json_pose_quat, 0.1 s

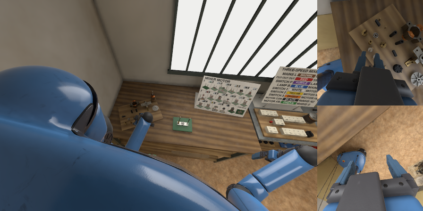R 451 -441 202, 0 0 -100, 0 -100 0, 94. L 323 374 82, -2 54 -84, 100 4 0, 26. Base. Head 30 58. Camera 90 34 922, 46 27 -85, 50 -87 0
{"right": {"position": [0.451, -0.441, 0.202], "rotation": [0.000, -1.000, 0.000, 0.000], "gripper": 0.094}, "left": {"position": [0.323, 0.374, 0.082], "rotation": [0.202, -0.666, -0.692, -0.193], "gripper": 0.026}, "base": [0.000, 0.000, 0.000], "head": [0.523, 1.012]}

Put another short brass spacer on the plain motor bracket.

{"right": {"position": [0.452, -0.441, 0.202]}, "left": {"position": [0.320, 0.410, 0.075], "rotation": [0.209, -0.648, -0.706, -0.193], "gripper": 0.024}}
